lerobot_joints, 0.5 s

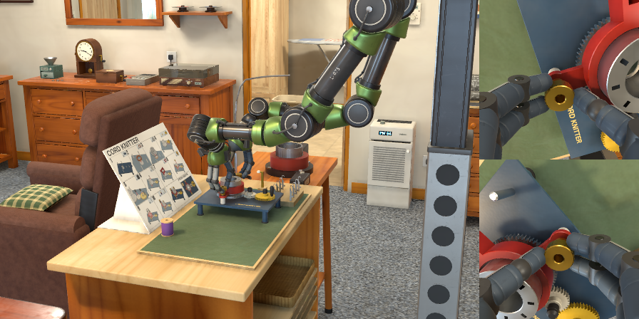R joints -6 11 83 37 -65 125, 588 -97 117, 6 9 -99, -58 -81 -10, 18, tips 0 -19 145, 12 15 146, -12 16 147. L joints -8 27 61 46 -96 79, 588 55 117, -3 -11 -99, -34 -93 11, 18, tips 0 20 145, 12 -15 146, -12 -15 146. Torso joints 804. Base. Camera -161 1936 795, 33 -90 -28, -94 -34 -1
{"right_j1.pos": -6.0, "right_j2.pos": 11.0, "right_j3.pos": 83.3, "right_j4.pos": 36.5, "right_j5.pos": -64.9, "right_j6.pos": 124.9, "right_grip.pos": 14, "right_thumb_x.pos": 0.0, "right_thumb_y.pos": -19.3, "right_thumb_z.pos": 144.7, "right_index_x.pos": 11.5, "right_index_y.pos": 15.2, "right_index_z.pos": 146.1, "right_middle_x.pos": -11.5, "right_middle_y.pos": 15.6, "right_middle_z.pos": 146.6, "left_j1.pos": -8.1, "left_j2.pos": 26.7, "left_j3.pos": 60.5, "left_j4.pos": 45.5, "left_j5.pos": -96.3, "left_j6.pos": 79.4, "left_grip.pos": 14, "left_thumb_x.pos": 0.0, "left_thumb_y.pos": 20.0, "left_thumb_z.pos": 144.8, "left_index_x.pos": 11.5, "left_index_y.pos": -14.6, "left_index_z.pos": 145.9, "left_middle_x.pos": -11.5, "left_middle_y.pos": -15.0, "left_middle_z.pos": 146.1, "t1.pos": 803.6, "forward.pos": 0.0, "left.pos": 0.0, "turn_left.pos": 0.0}

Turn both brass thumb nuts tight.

{"right_j1.pos": -10.1, "right_j2.pos": 6.9, "right_j3.pos": 88.6, "right_j4.pos": 19.0, "right_j5.pos": -51.7, "right_j6.pos": 153.9, "right_grip.pos": 14, "right_thumb_x.pos": 0.0, "right_thumb_y.pos": -20.4, "right_thumb_z.pos": 145.2, "right_index_x.pos": 11.5, "right_index_y.pos": 15.6, "right_index_z.pos": 145.7, "right_middle_x.pos": -11.5, "right_middle_y.pos": 16.2, "right_middle_z.pos": 147.1, "left_j1.pos": -9.5, "left_j2.pos": 34.7, "left_j3.pos": 47.3, "left_j4.pos": 39.8, "left_j5.pos": -107.7, "left_j6.pos": 60.0, "left_grip.pos": 14, "left_thumb_x.pos": 0.0, "left_thumb_y.pos": 21.3, "left_thumb_z.pos": 144.9, "left_index_x.pos": 11.5, "left_index_y.pos": -14.8, "left_index_z.pos": 146.1, "left_middle_x.pos": -11.5, "left_middle_y.pos": -15.3, "left_middle_z.pos": 146.4, "t1.pos": 803.5, "forward.pos": 0.0, "left.pos": 0.0, "turn_left.pos": 0.0}
